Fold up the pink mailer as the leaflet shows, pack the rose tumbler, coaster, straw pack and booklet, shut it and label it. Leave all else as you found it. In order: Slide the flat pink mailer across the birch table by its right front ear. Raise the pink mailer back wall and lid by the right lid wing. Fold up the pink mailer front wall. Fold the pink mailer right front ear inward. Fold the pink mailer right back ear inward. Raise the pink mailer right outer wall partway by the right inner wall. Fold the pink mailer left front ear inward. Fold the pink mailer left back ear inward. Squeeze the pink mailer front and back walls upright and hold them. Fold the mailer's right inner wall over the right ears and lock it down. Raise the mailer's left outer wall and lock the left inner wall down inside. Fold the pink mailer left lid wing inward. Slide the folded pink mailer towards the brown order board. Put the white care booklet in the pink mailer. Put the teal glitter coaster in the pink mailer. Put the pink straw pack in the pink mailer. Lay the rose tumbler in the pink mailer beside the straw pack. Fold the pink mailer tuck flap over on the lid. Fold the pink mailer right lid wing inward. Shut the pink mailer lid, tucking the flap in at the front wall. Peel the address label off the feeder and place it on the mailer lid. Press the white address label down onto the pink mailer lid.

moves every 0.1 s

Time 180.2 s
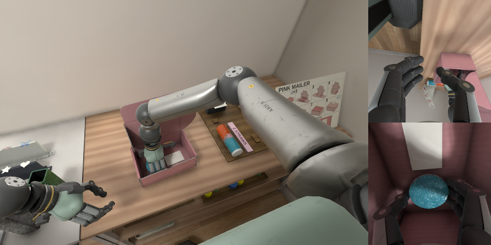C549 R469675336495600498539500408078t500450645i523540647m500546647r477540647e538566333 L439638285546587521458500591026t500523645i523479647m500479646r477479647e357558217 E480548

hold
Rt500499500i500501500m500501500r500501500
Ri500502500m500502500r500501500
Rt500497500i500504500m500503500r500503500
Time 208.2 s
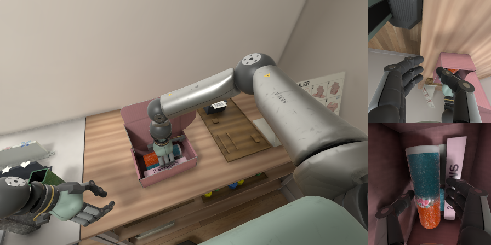C549 R478669344493599513538515409065t500459645i523542646m500542647r477542646e547559335 L439639286546587521458500591026t500523645i523479647m500479646r477479647e357558218 E480548

Rr500501501
Rm500498500r500500501
Rm500498501
R503489497m500498501
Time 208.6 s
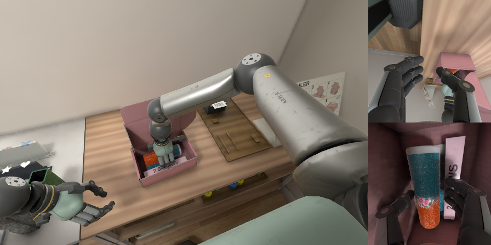C549 R478669344493599513538515409064t500459645i523540646m500540647r477540647e547559335 L439639286546587521458500591026t500523645i523479647m500479646r477479647e357558218 E480548

R505465494
R507446493500500501500t500496500i500504500m500503499r500503499e515466501
R513444494497502503500t500493500i500507500m500507499r500506499e526466500
R522451500489506510500t500492500i500508500m500508499r500506499e550470497
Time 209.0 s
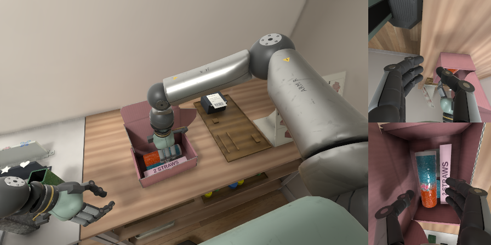C549 R481650341491599512537514408068t500456645i523543646m500542647r477544647e555547335 L440638285546586521458500591026t500523645i523479647m500479646r477479647e357558217 E480548

R532464509479510519500i500505500m500506500e579482491
R541472516472513526500r500502500e593503482 L510501505500500502500
R544475519469514528500 L522502514502499506500
R544476519469514529500 L530504520503498508500
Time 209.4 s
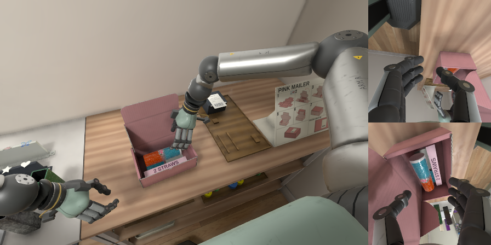C549 R496636346458589481519488402079t500451645i523547646m500548647r477548646e590546328 L443639288542588522458497591026t500523645i523479647m500479646r477479647e358559225 E480548

R543477518470514529500 L531504521503498509500
R541478517470514528500e539523475 L530504520503498509500
R540477517469514528500 L529503519503498508500
R533480516469515521500 L530504519503498508500
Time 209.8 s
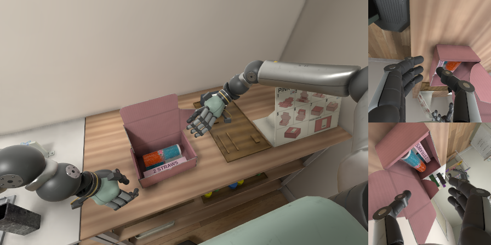C549 R512625353421549463512452413079t500451645i523547646m500548647r477548647e609557316 L456641297530591528456487589026t500523645i523479647m500479646r477479647e367560251 E480548

R519487514467515507500 L530504520503498509500
R506492512464513495500 L530504520503498509500
R497494511462511488500 L529504520503498508500e547493550
R493495510462511485500 L529504519503498508500e552490545
